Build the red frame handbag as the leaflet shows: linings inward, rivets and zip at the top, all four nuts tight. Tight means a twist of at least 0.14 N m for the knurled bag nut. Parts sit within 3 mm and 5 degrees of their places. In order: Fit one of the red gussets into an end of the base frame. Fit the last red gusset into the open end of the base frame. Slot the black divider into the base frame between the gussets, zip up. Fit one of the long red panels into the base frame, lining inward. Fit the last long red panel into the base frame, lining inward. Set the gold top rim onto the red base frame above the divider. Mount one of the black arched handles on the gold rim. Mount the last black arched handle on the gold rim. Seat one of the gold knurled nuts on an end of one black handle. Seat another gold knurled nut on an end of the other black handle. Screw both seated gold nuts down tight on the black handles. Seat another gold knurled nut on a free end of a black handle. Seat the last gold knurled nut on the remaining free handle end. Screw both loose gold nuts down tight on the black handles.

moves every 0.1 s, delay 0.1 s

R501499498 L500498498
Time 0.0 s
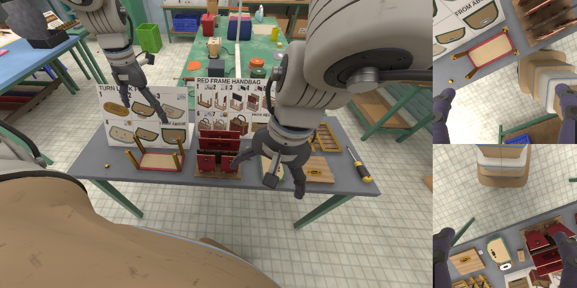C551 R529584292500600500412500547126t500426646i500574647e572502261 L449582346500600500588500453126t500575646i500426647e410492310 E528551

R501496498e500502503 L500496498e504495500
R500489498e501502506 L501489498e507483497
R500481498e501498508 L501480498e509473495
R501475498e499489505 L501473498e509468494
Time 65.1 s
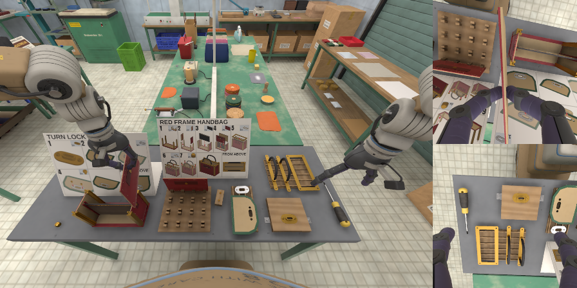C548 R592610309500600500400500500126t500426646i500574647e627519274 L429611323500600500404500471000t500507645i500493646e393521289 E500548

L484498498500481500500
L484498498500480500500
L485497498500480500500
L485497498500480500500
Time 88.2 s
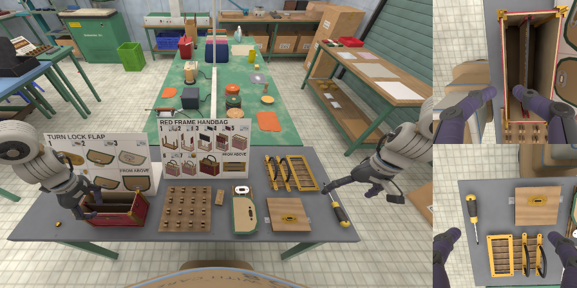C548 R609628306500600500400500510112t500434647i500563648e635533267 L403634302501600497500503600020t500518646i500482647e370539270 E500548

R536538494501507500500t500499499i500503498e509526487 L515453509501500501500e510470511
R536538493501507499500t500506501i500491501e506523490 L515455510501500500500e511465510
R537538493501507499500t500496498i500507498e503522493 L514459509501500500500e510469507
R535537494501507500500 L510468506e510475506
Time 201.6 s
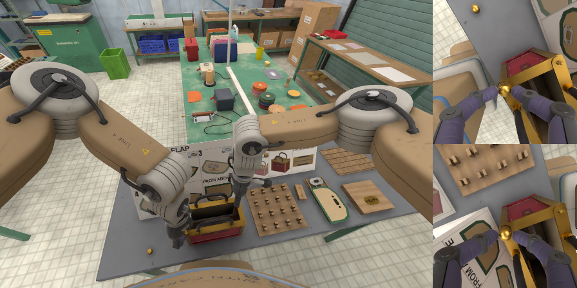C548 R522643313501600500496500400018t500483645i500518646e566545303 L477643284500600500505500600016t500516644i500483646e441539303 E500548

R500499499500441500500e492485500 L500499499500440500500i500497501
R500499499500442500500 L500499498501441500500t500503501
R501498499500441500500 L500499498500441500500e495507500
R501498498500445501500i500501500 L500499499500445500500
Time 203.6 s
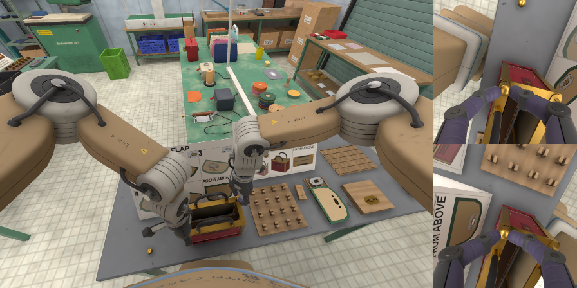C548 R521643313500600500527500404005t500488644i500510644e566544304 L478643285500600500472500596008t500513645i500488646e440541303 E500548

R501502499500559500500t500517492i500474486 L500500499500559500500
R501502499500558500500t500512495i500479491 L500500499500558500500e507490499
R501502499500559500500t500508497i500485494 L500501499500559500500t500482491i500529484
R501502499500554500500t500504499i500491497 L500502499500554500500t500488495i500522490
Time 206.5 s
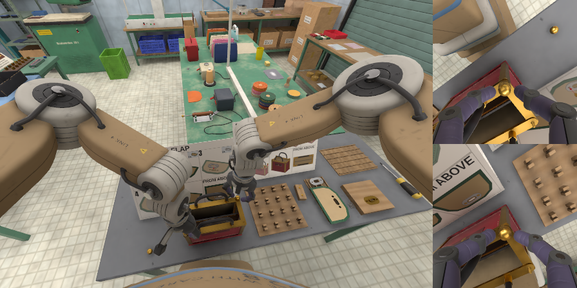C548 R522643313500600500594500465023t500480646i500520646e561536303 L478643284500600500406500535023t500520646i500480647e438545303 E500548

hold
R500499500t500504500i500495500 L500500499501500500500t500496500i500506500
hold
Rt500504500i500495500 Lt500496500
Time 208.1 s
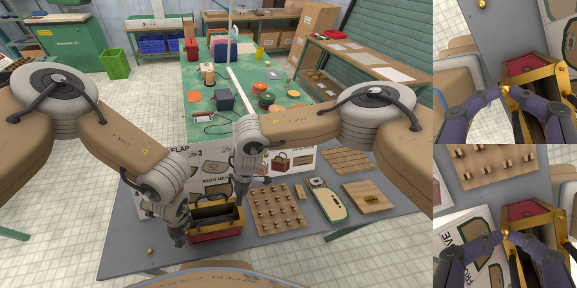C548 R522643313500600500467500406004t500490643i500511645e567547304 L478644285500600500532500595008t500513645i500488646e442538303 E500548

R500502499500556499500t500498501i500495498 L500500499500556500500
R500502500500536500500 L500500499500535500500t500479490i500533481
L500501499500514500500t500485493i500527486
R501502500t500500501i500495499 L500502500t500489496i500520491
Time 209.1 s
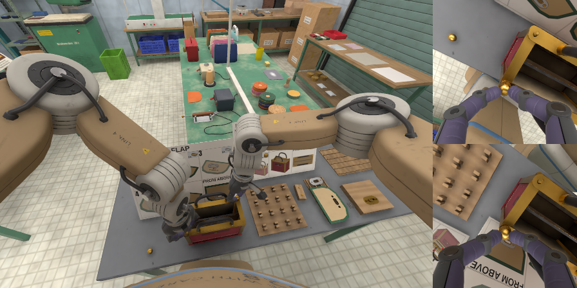C548 R522643313500600500424500435009t500488644i500513645e568550303 L478643285500600499576500565009t500512644i500487646e443536303 E500548

R500500499500477500500 L500501499500476500500e499504500
R500499499501456500500t500498500 L500500499501455500500
R500499498501444500500t500500501i500501500e495486501 L500499498501444500500
R500499498500443500500t500501500 L501498498500443500500t500499500
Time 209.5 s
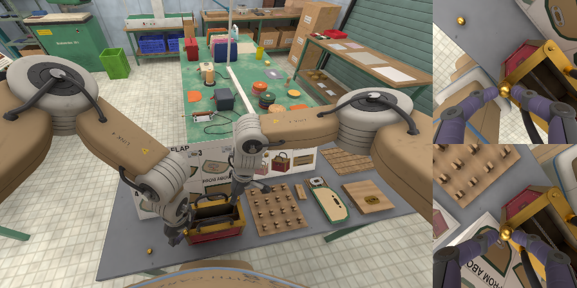C548 R522643313500600500465500406016t500484644i500516645e567547303 L478643284500600500534500594015t500516644i500484646e442537303 E500548

R500499498500441500500 L501499499500441500500i500500499
R500498499500442500500t500499500i500501500 L500499499500442500500t500500501i500498500e493508501
R500498499500443500500 L500499499500442500500t500501500
R501498499500441500500t500498501i500501500 L500499498500441500500t500502501
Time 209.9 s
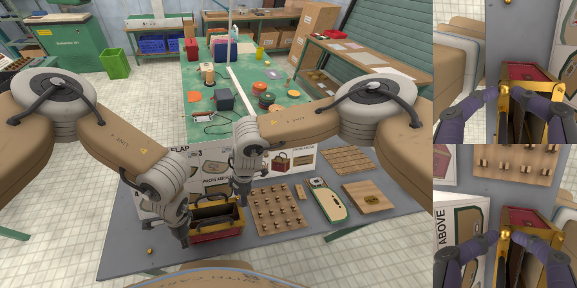C548 R522643313500600500545500411017t500484644i500517645e564542303 L478643284500600500454500589016t500516644i500483645e439541303 E500548

R500499498500441500500t500497502i500502501 L500499498500441500500t500503501i500498501e495508500
R500499499500446501500i500502501 L500499499501446500500t500503501i500498501
R500499499500466501500t500498501i500502501 L500499499500465500500t500503501
R501498499501486500500t500499500 L500499499500486500500i500498500
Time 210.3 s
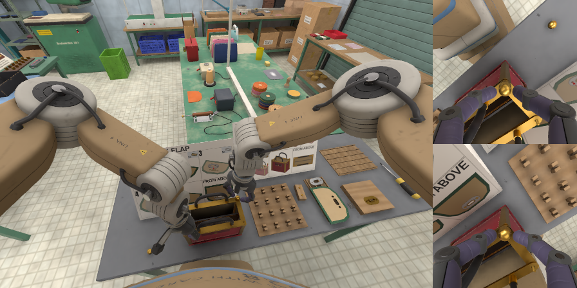C548 R522644313500600500593500462021t500481646i500519646e562537303 L478643284500600500407500537021t500519645i500481646e438545303 E500548

Rt500499500
R500499498500500500500i500501500 Lt500501500i500499500
Rt500504500i500496500 Lt500495500i500504500
R500500498 L500500498500500501500t500495500
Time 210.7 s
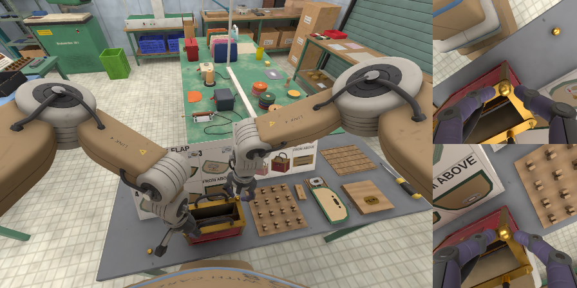C548 R522644313500600500594500465021t500481646i500519646e561537303 L478643284500600500406500535022t500519646i500481646e438545303 E500548

R500500498t500504500 L500501498i500504500
R500500498t500504500i500495500 Lt500495500i500505500
Rt500499500 Lt500501500
Rt500504499i500494498 L500499499t500496498i500506498
R500499499499504500500t500514494i500480491 L500499499500504500500t500486494i500519491
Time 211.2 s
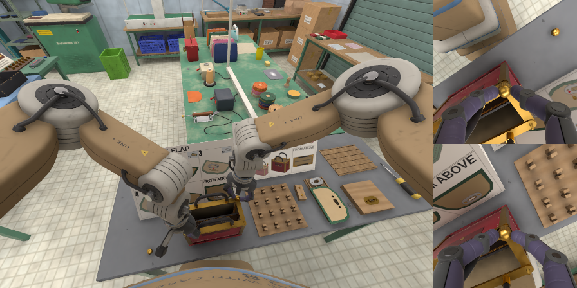C548 R522644313500600500594500465015t500484646i500515647e561537303 L478644284500600500406499534014t500516646i500485647e438545303 E500548

R500499499499523501500t500523488i500469482 L500499499500523500500t500477489i500531483
R500499499500544500500t500524487i500466479e505509502 L500499499500544500500t500476487i500534480
R500500499500556500500t500523488 L500500499500556500500t500476487
R500500499500559500500i500467481 L500500499500559500500e505489500
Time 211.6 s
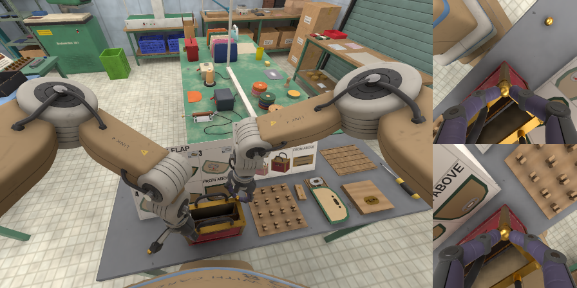C548 R521643313500600500572500431008t500487644i500512645e563540303 L478643284500600500427499569009t500513645i500487645e439543303 E500548

R500500499500560500500 L500500499500560500500t500477488
R501501499500559500500t500520490i500470483 L500500499500559500500
R501502499500559500500t500514494i500476488 L500500499500559500500
R501502498500559499500t500510496i500482492 L500500498500559500500
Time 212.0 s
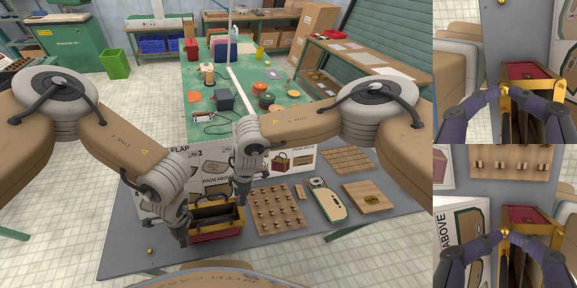C548 R521643313499600500497500400005t500489644i500511645e567546304 L478643285500600500503500600008t500512645i500487645e441539303 E500548

R501502498500559499500t500506498i500487495e501513499 L500500498500558500500e506490500
R501502498500555500500t500503499i500494498 L500500498500555500500
R501502498500536500500t500501500i500496499 L500500498500536500500
R501502498500516500500 L500500499500515500500
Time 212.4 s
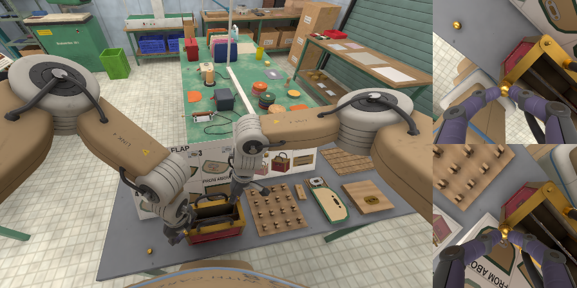C548 R521643313500600501428500431007t500488645i500511645e568550303 L478643284500600500572500569008t500512645i500487645e444536303 E500548

Ri500496499
hold
Ri500497499 Lt500483492i500526487
Rt500501500i500499500 Lt500494498i500509497
R501501498t500499500i500501500 L500499498t500501500i500499500
Rt500496500i500503500 Lt500503500i500497500
R501501498499496500500t500495500i500504500 L500499499500496500500t500504500i500497500
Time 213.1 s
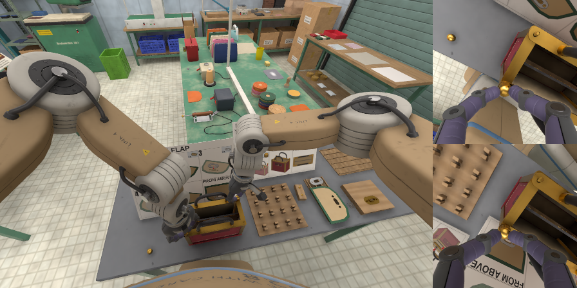C548 R521643313500600501423500436009t500487645i500512645e568550303 L478643284500600500576500565012t500514645i500485646e444535303 E500548

R501501498500477500500 L500499499500477500500
R500499499500455500500 L500499499500456500500
R500498499500444500500i500502500 L499499499500445500500t500501500i500498500e495508501
R500498499500442500500t500499501i500502501 L500499498500442500500t500502500i500498500
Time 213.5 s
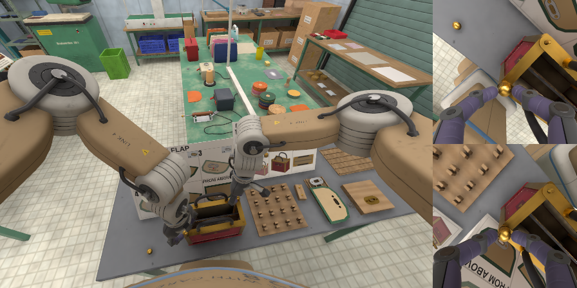C548 R521643313500600500456500410017t500482645i500516645e567547303 L478643284500600500544500590018t500518645i500483646e442538303 E500548

R500499499501441500500t500498501i500503501 L500499499500441500500i500498500
R500499499501442500500t500498501e493486500 L500499499500442500500t500502501
R500499499500441500500i500502501 L500499499500441501500i500499501
R500498499500441500500 L500499498500441501500e495507501
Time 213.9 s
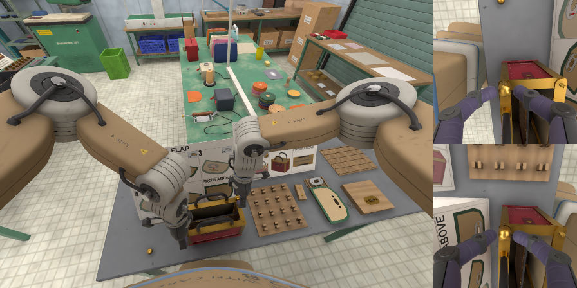C548 R521644313500600500537500407021t500481646i500519646e564542303 L478643284500600500463500593022t500520646i500481646e439542303 E500548

R501498499500442500500t500499500 L500499498500441500500i500499500
R500498498500446500500 L500499499500446500500
R500499498500465500500 L500499499500465500500
R500499499
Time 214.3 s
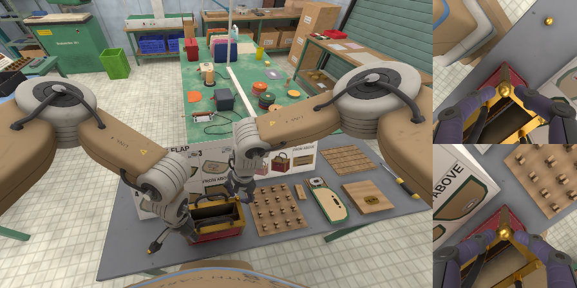C548 R521643313500600500592500460023t500480646i500520647e561537303 L478644284500600500408500540023t500520646i500480646e437545303 E500548

hold
R500499499500500501500
hold
hold
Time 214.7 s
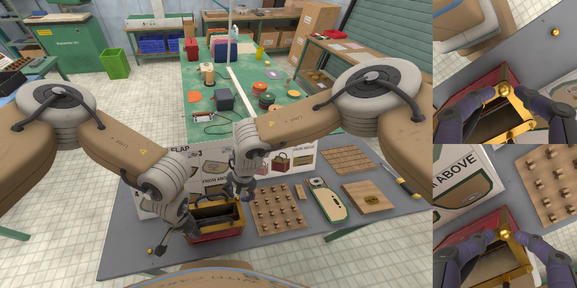C548 R521644313500600500594500465023t500480646i500520647e562537303 L478644284500600500406500535023t500520646i500480646e437545303 E500548

Rt500504500i500495500 Lt500494500i500504501
R501499498501500499500 L501500499501500500500
Rt500504500i500495500 Lt500494500i500505500
Rt500504500i500494500 Lt500499500i500506500
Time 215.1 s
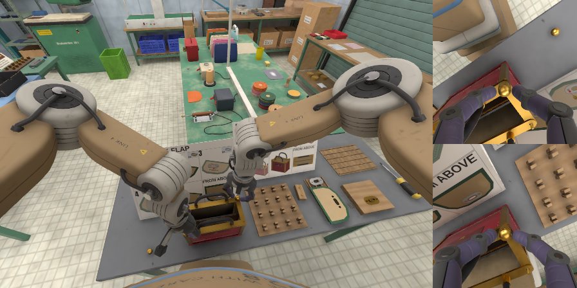C548 R522644313500600500594500465016t500483646i500516647e561537303 L478644284500600500406500535016t500516647i500483647e438545303 E500548

R500499499t500499500i500494500 Li500506499
R500499499500504500500t500504498i500492497 L500499498500504500500t500493497i500509496
R500499499500523500500t500514494i500479489 L500499499500523500500t500483492i500521489
R500499499500544500500t500523489i500468480e505509500 L500499499500544500500t500474487i500532481e503492500
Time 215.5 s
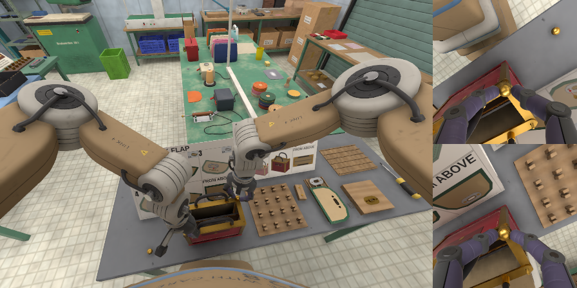C548 R522644313500600500592500460013t500484645i500514647e562538303 L478644284500600501408500540013t500515646i500486647e438545303 E500548

R500499500500556500500t500524488i500466479 L500499499500555500500t500473486i500534479
R500500499500559500500t500524488 L500499499500558500500t500475487i500533481
R500500499500559500500t500522489i500469482 L500500498500559500500e504491500
R501501499500559500500t500519491i500472485 L500500498500559500500
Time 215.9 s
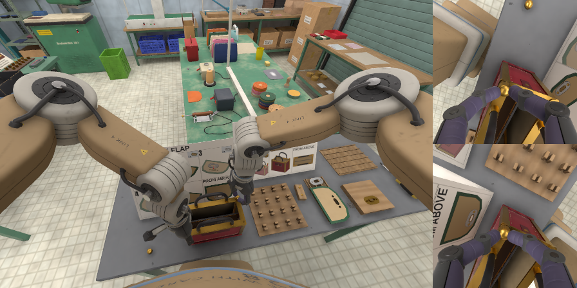C548 R521643313500600500538500407005t500489644i500510645e565543304 L478643285500600501462500593008t500512645i500487645e440541303 E500548

R501502499500559500500t500513494i500477489 L500500498500558500500
R501502499500560500500t500509497i500483493 L500500498500559500500e506491499
R501502499500560500500t500505498i500489496 L500500499500559500500
R501502499500556500500t500501500i500495499e501512499 L500500499500556500500
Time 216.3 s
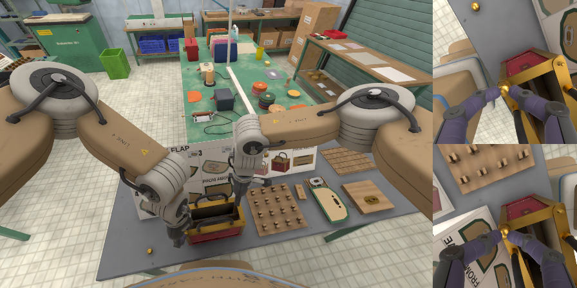C548 R521643313500600500457500410005t500488644i500510645e568549303 L478643284501600500543499590008t500512645i500487645e443537303 E500548

R501502499499535499500 L500500499500535500500
R501502499499513499500i500495499 L499500499500513500500
hold
hold
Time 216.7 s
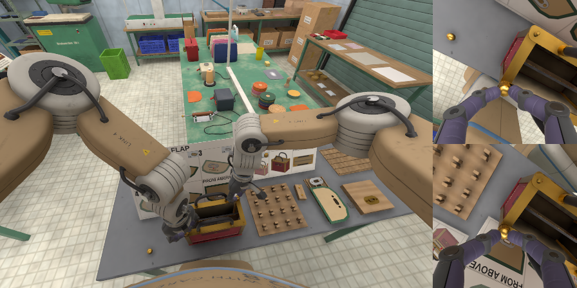C548 R521643313500600499424500435007t500487645i500511646e567550303 L478643285501600500576500565008t500512645i500487645e443536303 E500548

R502501498i500496499 L500499499t500482491i500526487
Rt500501500i500499500 Lt500494498i500509497
R501501498500500500500t500499500i500501500 Lt500501500i500499500
R501501498500496500500t500497500i500503500 L500499499500496500500t500503500i500497500
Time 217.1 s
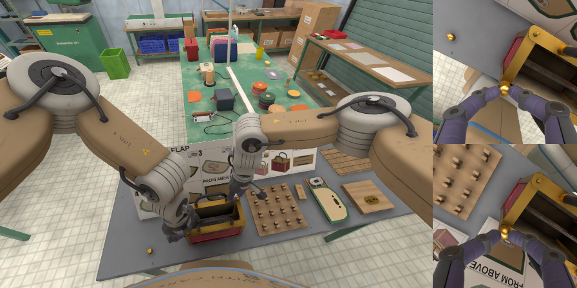C548 R521643313500600499424500435008t500487645i500512646e568550303 L478643284501600500576500565011t500514646i500486646e444535303 E500548

R501501498501477500500t500494500i500505500 L500499499500477500500t500504500i500496500
R501501499501456500500 L500499499500456500500
R501499499500443500500 L500499499500444500500t500502500e495507501
R500498498500440500500t500501500 L500499498500441500500t500502500
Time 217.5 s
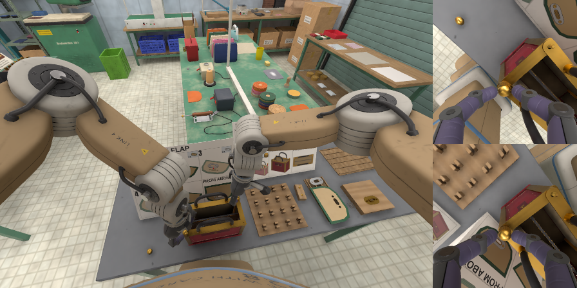C548 R522644313500600500466500406019t500481645i500517646e567547303 L478644284501600500534500594019t500518646i500482646e442538303 E500548

R500498499500442500500t500500501i500502500 L500498498500442501500t500502500i500499500
R500499499500442500500t500499501 L500498498500442500500t500502500i500499500
R500499499500442500500t500498501i500502501 L500499499500441500500i500498500
R500498499501442500500i500502501e492485499 L500499499500442500500t500501500e496507500
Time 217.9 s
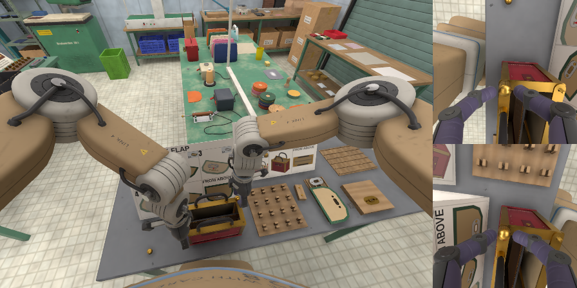C548 R522644313501600500547499411021t500481646i500518646e564543303 L478644284501600500453500588022t500520646i500481646e439542303 E500548

R500498498500442500500t500499500 L500499499500442501500
R501499498500445500500t500499500 L500499499500445501500
R501499499500464501500 L500499499500463500500
R500499499500486501500
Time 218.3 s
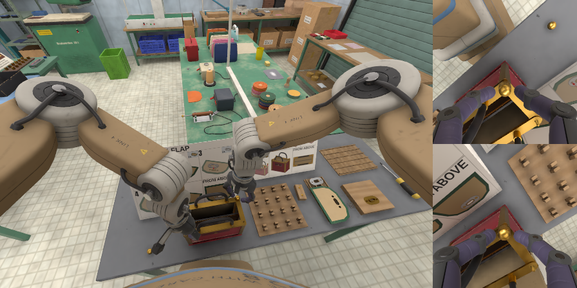C548 R522643313500600500593500463023t500480646i500519647e562537303 L478643284500600500407500536024t500520646i500480646e438545303 E500548

R500499499500498500500
hold
hold
Rt500505500i500495500 L500500498t500495500i500504500
R501500498
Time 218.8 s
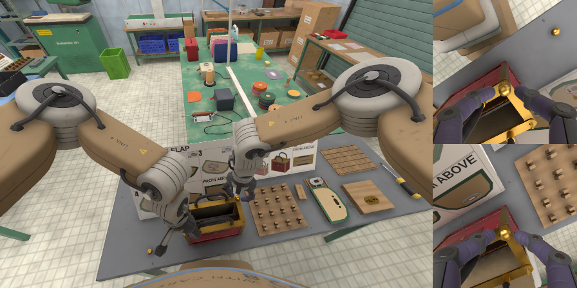C548 R522643313500600500594500465023t500480646i500519647e561537303 L478643284500600500406500535024t500520646i500480646e438545303 E500548

Rt500505500i500494500 L500500498t500495500i500504500
Rt500505500i500494500 Lt500495500i500504500
Rt500501500i500499500 Lt500501500i500504500
R500499499500504500500t500509496i500486494 L500499499500504500500t500499500i500501500
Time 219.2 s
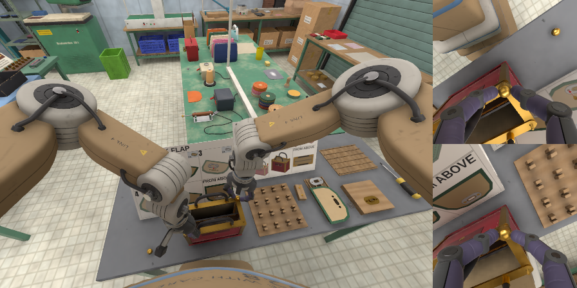C548 R522644313500600500594500465014t500484647i500515648e562537303 L478644284500600500406500535014t500515646i500484647e438545303 E500548

R500499499500523500500t500518491i500472485 L500499499500523500500t500490496i500514495
R500499499500544500500t500525486i500464477 L500499499500544500500t500480491i500526487e504491500
R500499499500555500500t500524488i500466479 L500499499500555500500t500474486i500535479
R500500499500559500500e506513500 L500499499500559500500t500476487
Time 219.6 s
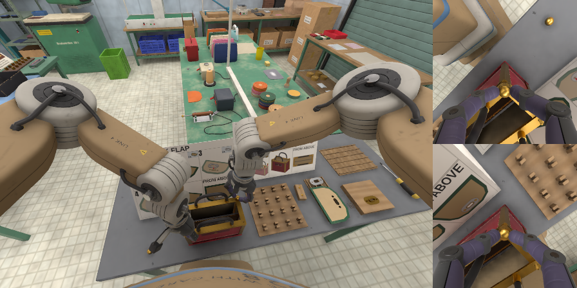C548 R522643313500600500572500431008t500487645i500512645e564541303 L478643284500600500428500569010t500513645i500487646e439542303 E500548

R501500499500559500500t500523488i500467481 L500500499500559500500t500476487i500533481
R501501499500559500500t500518491i500473486 L500500499500558500500
R501502499500560500500t500513494i500478490 L500500498500559500500
R501502499500558500500t500509496i500484493 L500500498500558500500e506492499
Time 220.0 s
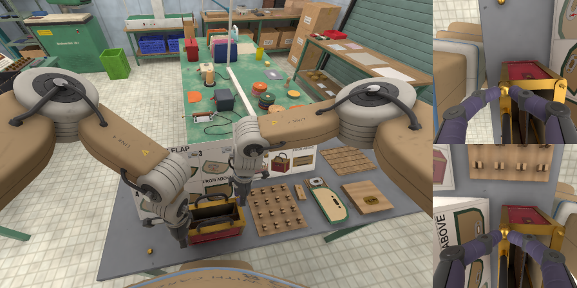C548 R522644313500600500497500400005t500489644i500510645e567547304 L478644285500600500503500600008t500513645i500487645e441540303 E500548

R501502499500559500500t500505498i500490496e503514499 L500500498500558500500
R501502498500555499500t500501500i500495499 L500500498500554500500
R501502498500535499500 L500500498500535500500
R501502498500514500500 Lt500477488i500531482
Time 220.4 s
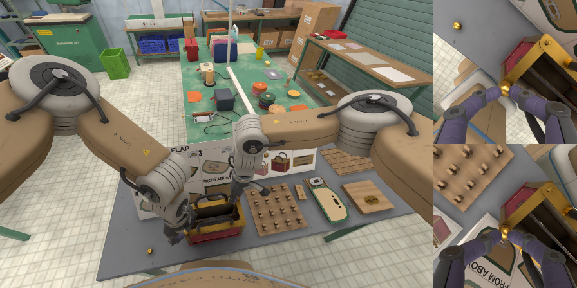C548 R521643313500600500427500431007t500487645i500511645e568551303 L478644284500600500572500569008t500513645i500488645e444536303 E500548

hold
L500500498500500500500
hold
Ri500496499 Lt500482492i500524488
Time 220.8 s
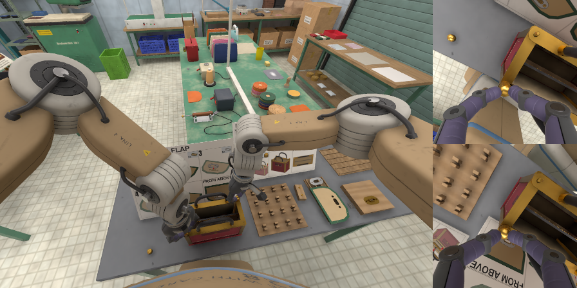C548 R521643313500600500424500435008t500487645i500512646e568551303 L478644284500600500576500565010t500514646i500487645e444536303 E500548

R501501498t500501500i500499500 Lt500494498i500509497
Rt500499500i500501500 L500499498t500501500i500499500
Rt500497500i500503500 Lt500503500i500497500
R501501498500496500500t500495500i500505500 L500499499500496500500t500503500i500496500
R501500498500477500500 L500499499500477500500
R500499499500456500500t500497500 L500499499500455500500e495505501
R500499499500444500500i500503500 L500499499500444500500t500502500i500498500
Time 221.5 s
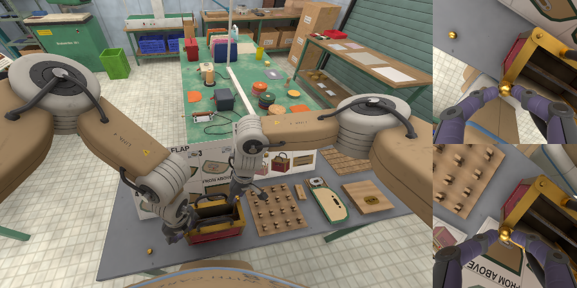C548 R522644313500600500439500421017t500482645i500516646e567549303 L478644284500600500561500579017t500517646i500484646e443537303 E500548

R500499499500442500500t500498501i500503501 L500499499500442500500t500503500i500498501
R500498499501442500500 L500499499500442500500i500498501
R500498499501441500500e492485501 L500499499500441500500i500498501
R500498499500443500500i500501500 L500499498500443500500e496507500
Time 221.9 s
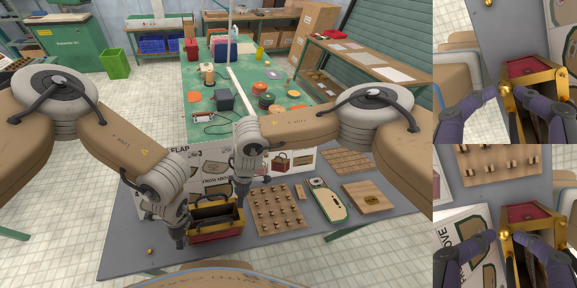C548 R522644313500600500518500402022t500480646i500519646e565544303 L478644284500600500482500598022t500520646i500481646e440541303 E500548

R500498498500442500500t500499500 L500499498500442500500
R500498499500441500500 L500499499500441501500i500499500
R500499499500446500500 L500499499500446500500
R500499499500465500500 L500499499500464500500
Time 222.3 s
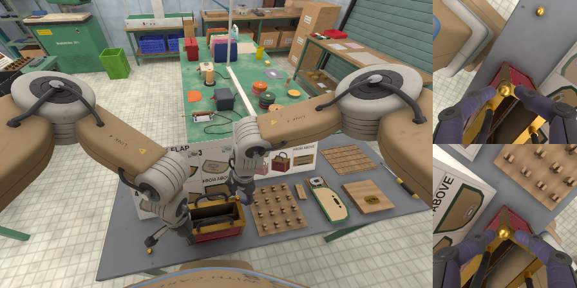C548 R522643313500600500578500438023t500479646i500520646e563539303 L478643284500600500422500562023t500520646i500481647e438543303 E500548

R501499499500485500500
hold
hold
Rt500504500i500496500 Lt500496500i500505500
